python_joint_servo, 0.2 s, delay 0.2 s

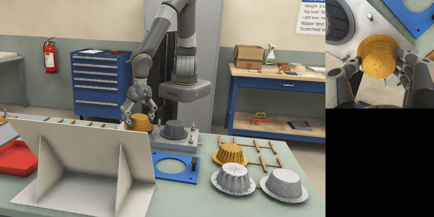R joints 57 16 -36 135 6 37 3, 49 -372 95, -2 -2 -100, -47 -88 3, 93, tips 0 -61 176, 30 48 178, 0 55 178, -30 49 178. Torso joints 781. Base. Camera 824 -1255 549, -55 77 -32, 80 60 4
arm.servo_j([0.996, 0.274, -0.634, 2.361, 0.112, 0.642, 0.054])
arm.gripper.move(0.093)
arm.move_thumb(0.000, -0.061, 0.176)
arm.move_index(0.030, 0.048, 0.178)
arm.move_middle(0.000, 0.055, 0.178)
arm.move_ring(-0.030, 0.049, 0.178)
torso.move(0.781)
base.move(0.000, 0.000, 0.000)

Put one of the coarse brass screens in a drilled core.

arm.servo_j([1.021, 0.304, -0.609, 2.367, 0.165, 0.602, 0.027])
arm.gripper.move(0.078)
arm.move_thumb(0.000, -0.048, 0.176)
arm.move_index(0.030, 0.044, 0.178)
arm.move_middle(0.000, 0.042, 0.177)
arm.move_ring(-0.030, 0.045, 0.178)
